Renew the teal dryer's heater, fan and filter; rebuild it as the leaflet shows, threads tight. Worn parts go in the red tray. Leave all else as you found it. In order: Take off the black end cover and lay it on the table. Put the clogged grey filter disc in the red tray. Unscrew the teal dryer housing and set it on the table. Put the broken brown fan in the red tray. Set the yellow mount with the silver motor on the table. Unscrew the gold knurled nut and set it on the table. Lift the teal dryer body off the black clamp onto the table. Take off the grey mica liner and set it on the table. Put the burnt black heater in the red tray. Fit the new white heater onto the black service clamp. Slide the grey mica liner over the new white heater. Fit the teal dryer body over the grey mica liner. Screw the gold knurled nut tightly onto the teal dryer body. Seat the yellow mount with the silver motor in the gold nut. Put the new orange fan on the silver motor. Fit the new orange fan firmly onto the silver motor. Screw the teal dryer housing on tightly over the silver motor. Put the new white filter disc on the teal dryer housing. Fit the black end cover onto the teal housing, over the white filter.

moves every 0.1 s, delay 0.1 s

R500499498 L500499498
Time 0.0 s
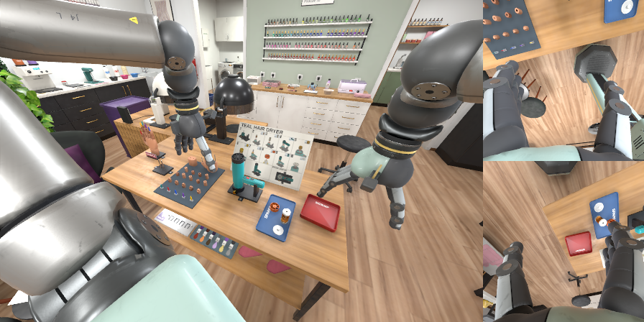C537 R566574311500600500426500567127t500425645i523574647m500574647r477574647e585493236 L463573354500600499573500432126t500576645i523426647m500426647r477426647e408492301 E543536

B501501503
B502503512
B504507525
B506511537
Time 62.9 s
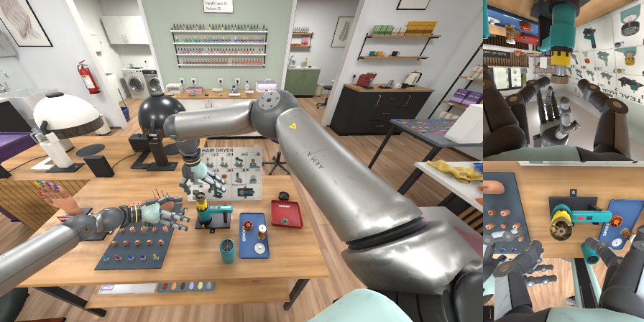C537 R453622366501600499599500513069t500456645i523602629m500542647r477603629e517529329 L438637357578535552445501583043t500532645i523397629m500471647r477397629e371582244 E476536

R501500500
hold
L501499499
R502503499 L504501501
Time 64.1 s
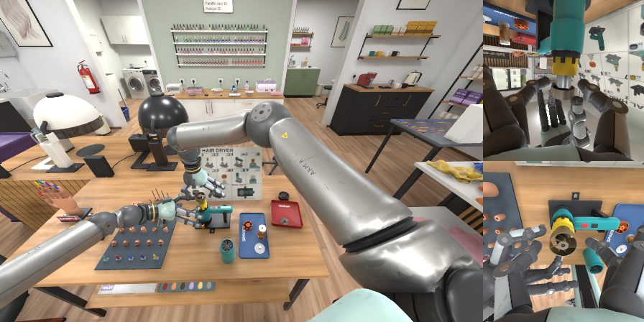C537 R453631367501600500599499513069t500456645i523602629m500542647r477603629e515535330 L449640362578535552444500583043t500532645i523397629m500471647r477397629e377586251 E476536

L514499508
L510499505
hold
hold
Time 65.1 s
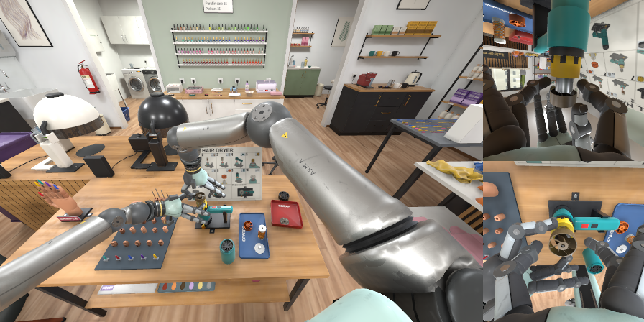C537 R453631367501600500599499513066t500457645i523602629m500541647r477603629e515535330 L453640365578535552444500583040t500531645i523397629m500472647r477397629e380587255 E476536

Rt500512500m500488500 Lt500496499m500506498
Rm500493500 Lt500481493i500504504m500528487r500504504
Rt500513497i500498502m500482495r500498502 Lt500466481i500506505m500548466r500506505
Rt500529488i500495505m500459480r500494505 Lt500457471i500506505m500555450r500506505
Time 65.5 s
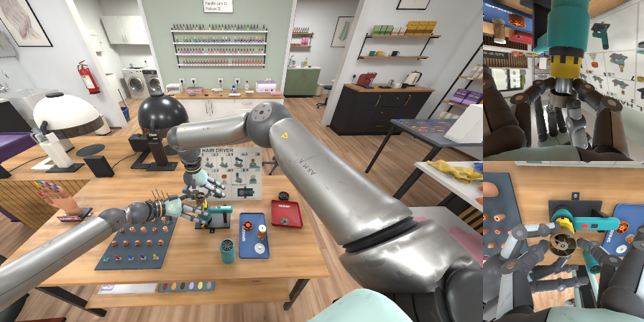C537 R453631367501600500599499513042t500468645i523602629m500528647r477603629e515535330 L453640365578535552444500583024t500523645i523397629m500481646r477397629e380587255 E476536

Rt500543477i500494505m500443459 Lt500458472i500506505m500554451r500506505
Rt500545473i500494505m500441453r500494505 Lt500458472i500506505m500555451r500506505
R501496499t500545474i500494505m500441453r500494505 Lt500459473i500506505r500506505
R501492499t500544475i500494505m500441454r500493505 L500502498i500506504r500506504
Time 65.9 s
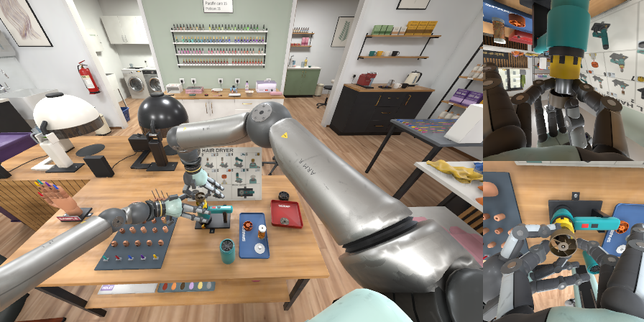C537 R453632366501600500599499513035t500473644i523597634m500525646r477597634e515535330 L454640365578535552444500583020t500520643i523405636m500482645r477405636e380587255 E476536

R501488499t500543476i500494505r500493505 L500504498
R501485499r500493504 L500508498
R501483500r500493504 Lt500460474i500504502m500556450r500504502
R502482499 L501506498i500505503r500505503
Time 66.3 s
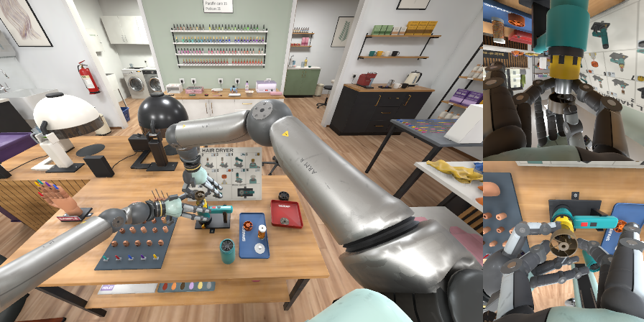C537 R452629366501600500599499513035t500473644i523590639m500526646r477589639e515533329 L454641365578534552444500583020t500520643i523411640m500482645r477411640e380587255 E476536

R502488499r500494503 L501504498
R501490500 L501502498i500505503r500505503
R501493500i500501499r500495502 L501501498
R501496499r500496502
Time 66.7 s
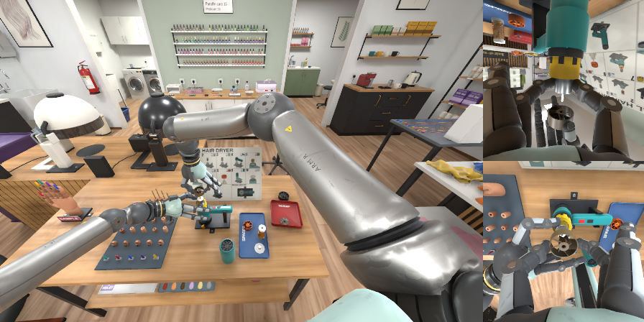C537 R452622367500600500599499513035t500473644i523588641m500526646r477582643e515530329 L453641366578534552444500583020t500520643i523416643m500482645r477416643e380587256 E476536

hold
hold
hold
R506494499500502500500 L501500499t500477490m500535481
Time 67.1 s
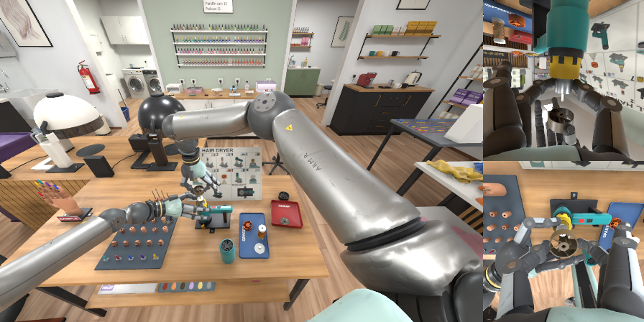C537 R453622367501600500599499513035t500473644i523584643m500526646r477578645e515529329 L453641365578534552444500583020t500520643i523418644m500482645r477418644e380587255 E476536

R513489500500504500500 L501499499t500499500m500501500
R526493501500508501500 Lt500501500m500500501e501498503
R538502501500512500500 Lm500501500
R547509502499516500500 Lt500500499m500501499
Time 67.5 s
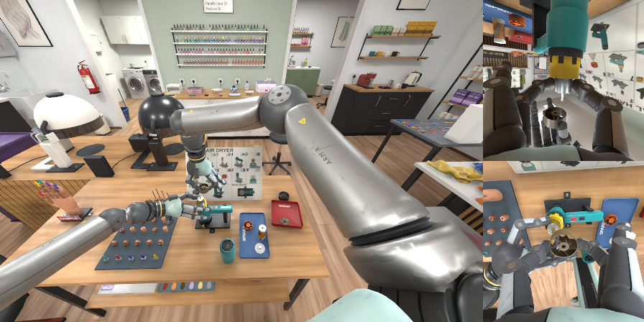C537 R460619367500600500600500504035t500473644i523584643m500526646r477578645e522527331 L453640365578535552444501583025t500522644i523418644m500480647r477418644e380586256 E476536

R550513502499518500500 L502499500t500501500m500501499
R552516502500518500500 Lt500504500i500499499m500496499r500499499
R551516501500517500500 L500499498t500510501i500489493m500490500r500489493
R551517501500518500500e541509505 L492499493t500511501i500487492m500489500r500487492
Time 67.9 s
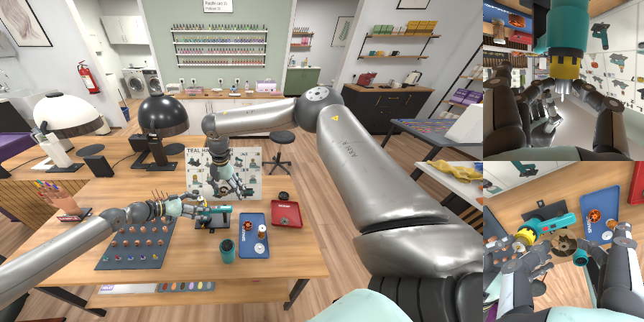C537 R478624368500600500598500481035t500473644i523584643m500526646r477578645e542529336 L453640365578535552444501583027t500523643i523418644m500479646r477418644e379586255 E476536

R550518502500518499500 L484498488t500507501i500487491m500494500r500487491
R549518501500517499500 L478497484t500502501i500489492m500498501r500489492
R550519501500517500500 L475497482i500491493r500491493
R549520501500517500500 L471493480
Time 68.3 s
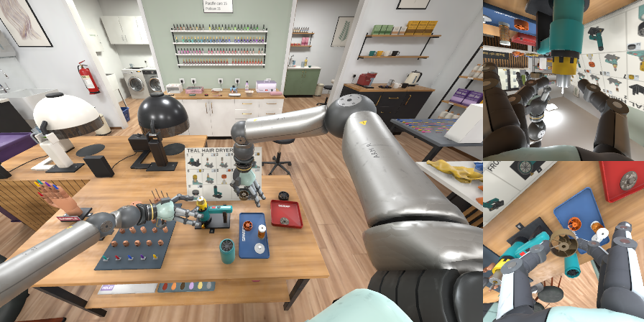C537 R500632370500600500590500456035t500473644i523584643m500526646r477578645e561533337 L447640361578535552444500583045t500532644i523404635m500470646r477404635e376585251 E476536

R549520502500518499500 L467489477
R548520502500517499500 L465485476i500499499r500499499
R548521501501517500500e533511491 L465483475i500499499r500499499
R549521501501517500500 L465481475
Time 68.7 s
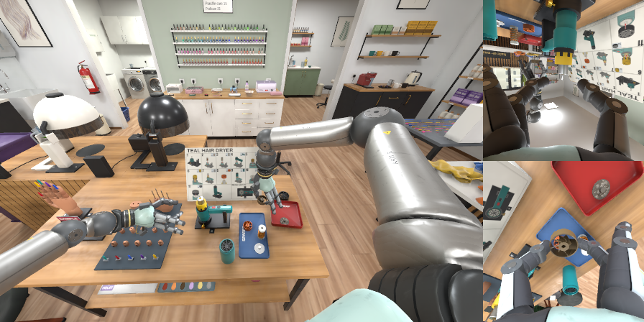C537 R524643372500600499573499431035t500473644i523584643m500526646r477578645e578539335 L431635351578535552444500583044t500531645i523398630m500470647r477398630e368581240 E476536

R548521502500517500500e529518490 L466480476i500498498
R548523502500517500500e528522489 L466479477r500498498
R548523502500517500500e527520488 L467479477e490483477
R544522502500516499500 L467479476e491483479
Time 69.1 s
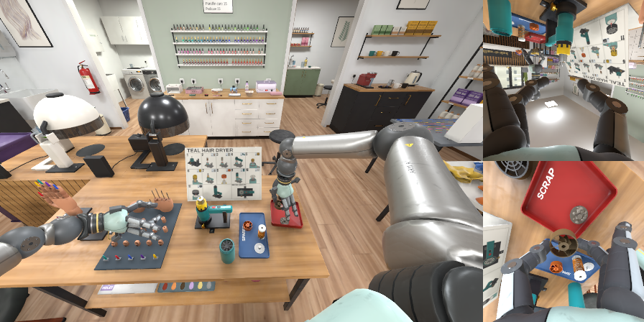C537 R544653373500600499553500415035t500473644i523584643m500526646r477578645e593546330 L416627341578535552444500583044t500531645i523399631m500470647r477399631e362574228 E476536

R541522501501514499500 L466478476e493485478
R532520500501511500500e514517491 L466478476e494486479
R521515500500508500500e508516495 L468478477e496486480
R511508500 L467478478e497487482
